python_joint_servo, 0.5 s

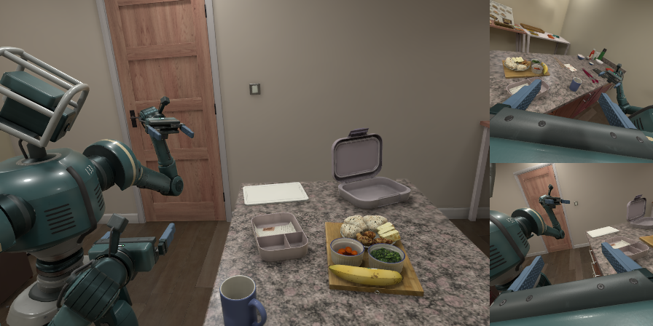R joints 36 24 -10 108 -61 88 -44, 383 -75 255, -27 96 -7, 96 27 1, 110. L joints 10 51 83 139 -59 100 20, 230 338 359, 82 -54 -21, -51 -84 15, 110. Torso joints 502. Base. Camera 809 -565 597, -33 89 -32, 94 33 -7
right.servo_j([0.631, 0.414, -0.174, 1.879, -1.057, 1.530, -0.764])
right.gripper.move(0.110)
left.servo_j([0.166, 0.890, 1.444, 2.425, -1.026, 1.752, 0.348])
left.gripper.move(0.110)
torso.move(0.502)
base.move(0.000, 0.000, 0.000)

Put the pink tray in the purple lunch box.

right.servo_j([0.630, 0.414, -0.174, 1.880, -1.057, 1.530, -0.765])
left.servo_j([-0.111, 0.786, 1.254, 2.425, -1.462, 1.713, 0.075])
left.gripper.move(0.049)
